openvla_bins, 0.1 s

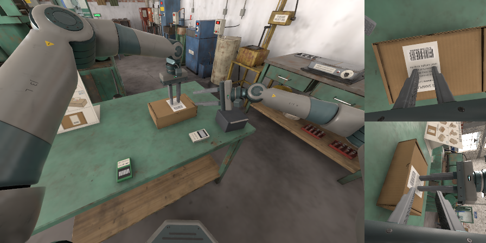R 74 -119 617, -89 -1 45, -18 -91 -38, 46. L -42 -116 690, 0 72 69, -89 31 -33, 30. Base. Head 1 43. Camera 483, 0 -73 -69

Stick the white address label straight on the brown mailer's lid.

128 128 128 127 128 128 100 128 128 127 128 128 128 60 128 128 128 128 128
